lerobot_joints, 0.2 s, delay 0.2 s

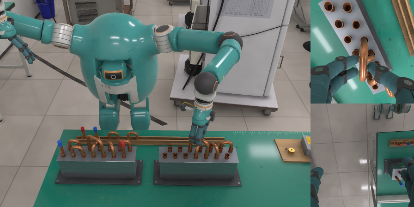R joints 145 100 -85 110 126 -115 -43, 336 -342 1201, 0 0 -100, 0 100 0, 126, tips 0 -75 146, 12 74 147, -12 74 147. L joints 105 80 -81 87 103 -88 -1, 538 359 992, 2 -1 -100, -86 50 -2, 14, tips 0 17 145, 12 -14 147, -12 -14 146. Torso joints 440. Base. Camera 1313 234 1748, -79 -3 -61, -3 100 -1
{"right_j1.pos": 144.5, "right_j2.pos": 100.3, "right_j3.pos": -85.3, "right_j4.pos": 110.1, "right_j5.pos": 125.7, "right_j6.pos": -115.3, "right_j7.pos": -42.9, "right_grip.pos": 100, "right_thumb_x.pos": 0.0, "right_thumb_y.pos": -74.9, "right_thumb_z.pos": 145.6, "right_index_x.pos": 11.5, "right_index_y.pos": 73.7, "right_index_z.pos": 146.7, "right_middle_x.pos": -11.5, "right_middle_y.pos": 73.7, "right_middle_z.pos": 146.7, "left_j1.pos": 105.5, "left_j2.pos": 80.1, "left_j3.pos": -80.7, "left_j4.pos": 86.6, "left_j5.pos": 102.7, "left_j6.pos": -88.5, "left_j7.pos": -0.7, "left_grip.pos": 11, "left_thumb_x.pos": 0.0, "left_thumb_y.pos": 16.9, "left_thumb_z.pos": 145.3, "left_index_x.pos": 11.5, "left_index_y.pos": -14.2, "left_index_z.pos": 146.6, "left_middle_x.pos": -11.5, "left_middle_y.pos": -14.0, "left_middle_z.pos": 146.5, "t1.pos": 440.5, "forward.pos": 0.0, "left.pos": 0.0, "turn_left.pos": 0.0}

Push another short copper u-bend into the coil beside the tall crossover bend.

{"right_j1.pos": 144.5, "right_j2.pos": 100.3, "right_j3.pos": -85.3, "right_j4.pos": 110.1, "right_j5.pos": 125.7, "right_j6.pos": -115.3, "right_j7.pos": -42.9, "right_grip.pos": 100, "right_thumb_x.pos": 0.0, "right_thumb_y.pos": -74.9, "right_thumb_z.pos": 145.6, "right_index_x.pos": 11.5, "right_index_y.pos": 73.6, "right_index_z.pos": 146.8, "right_middle_x.pos": -11.5, "right_middle_y.pos": 73.6, "right_middle_z.pos": 146.8, "left_j1.pos": 105.4, "left_j2.pos": 80.1, "left_j3.pos": -80.7, "left_j4.pos": 86.5, "left_j5.pos": 102.7, "left_j6.pos": -88.4, "left_j7.pos": -0.7, "left_grip.pos": 17, "left_thumb_x.pos": 0.0, "left_thumb_y.pos": 19.9, "left_thumb_z.pos": 145.2, "left_index_x.pos": 11.5, "left_index_y.pos": -18.3, "left_index_z.pos": 146.6, "left_middle_x.pos": -11.5, "left_middle_y.pos": -18.1, "left_middle_z.pos": 146.5, "t1.pos": 440.6, "forward.pos": -0.1, "left.pos": 0.0, "turn_left.pos": 0.0}
